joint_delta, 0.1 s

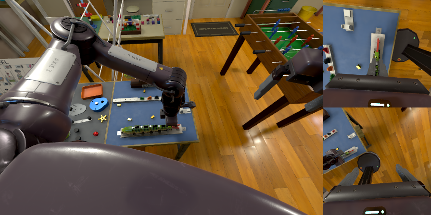R joints -16 139 44 121 -76 48 154, 386 -220 1229, 0 0 -100, 0 -100 0, 110. L joints 91 24 -112 109 -69 -6 -74, 383 63 909, -1 0 -100, -93 -37 0, 8. Torso joints 800. Base. Head 18 59. Camera 120 19 1495, 49 16 -86, 30 -95 0

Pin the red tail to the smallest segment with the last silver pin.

R500499500500500500500500 L492498495495507493496497 B500500500
